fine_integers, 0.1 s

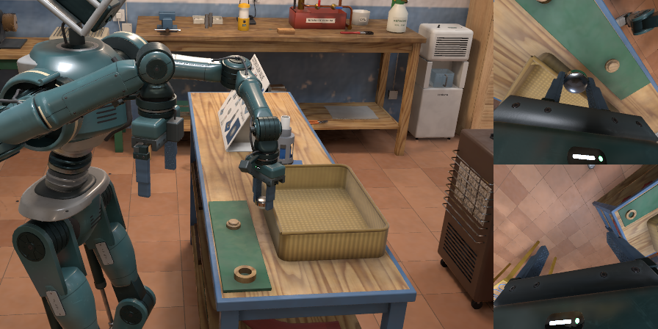R 411 -405 417, 0 0 -100, 0 100 0, 110. L 501 80 139, 0 1 -100, -80 60 1, 40. Base. Camera 814 -1334 899, -23 88 -41, 96 27 4
41107,-40513,41714,1,-31414,-13,11000,50132,7996,13881,-14039,28041,151,4013,0,0,0

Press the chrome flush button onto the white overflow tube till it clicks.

41102,-40517,41741,0,-31419,-3,11000,49615,13351,15181,-15442,27296,145,118,-16,7,0
